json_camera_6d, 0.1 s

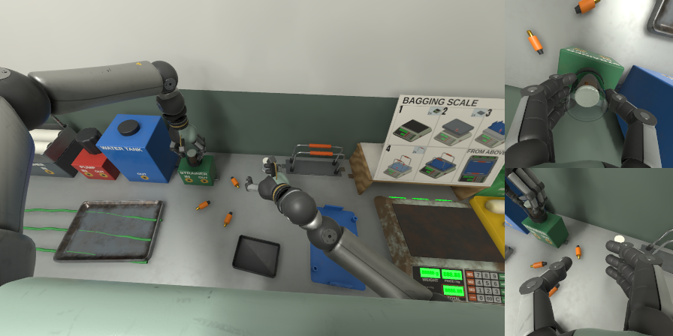R 24 27 664, -36 -28 89, 90 -35 25, 52, tips 0 -36 145, 23 34 146, 0 34 146, -23 34 146. L -235 -56 765, 1 59 81, -99 11 -7, 51, tips 0 32 145, 23 -27 146, 0 -36 147, -23 -28 146. Base. Head 3 54. Camera 1515, 0 -59 -81
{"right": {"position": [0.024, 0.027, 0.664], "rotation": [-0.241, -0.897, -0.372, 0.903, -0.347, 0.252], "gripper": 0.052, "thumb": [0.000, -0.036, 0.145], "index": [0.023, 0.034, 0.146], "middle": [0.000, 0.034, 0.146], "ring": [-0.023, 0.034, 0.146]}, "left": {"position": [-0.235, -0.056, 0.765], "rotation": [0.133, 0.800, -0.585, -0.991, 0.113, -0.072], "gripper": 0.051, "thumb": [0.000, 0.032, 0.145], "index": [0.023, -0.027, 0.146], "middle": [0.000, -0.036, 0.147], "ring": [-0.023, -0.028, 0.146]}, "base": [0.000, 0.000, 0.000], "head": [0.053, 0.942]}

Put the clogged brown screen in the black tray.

{"right": {"position": [0.024, 0.027, 0.664], "rotation": [-0.242, -0.896, -0.372, 0.903, -0.348, 0.251], "gripper": 0.052, "thumb": [0.000, -0.036, 0.145], "index": [0.023, 0.034, 0.146], "middle": [0.000, 0.034, 0.146], "ring": [-0.023, 0.034, 0.147]}, "left": {"position": [-0.236, -0.058, 0.763], "rotation": [0.547, 0.676, -0.494, -0.837, 0.443, -0.321], "gripper": 0.036, "thumb": [0.000, 0.006, 0.137], "index": [0.023, -0.015, 0.143], "middle": [0.000, -0.015, 0.143], "ring": [-0.023, -0.015, 0.143]}, "base": [0.000, 0.000, 0.000], "head": [0.053, 0.942]}
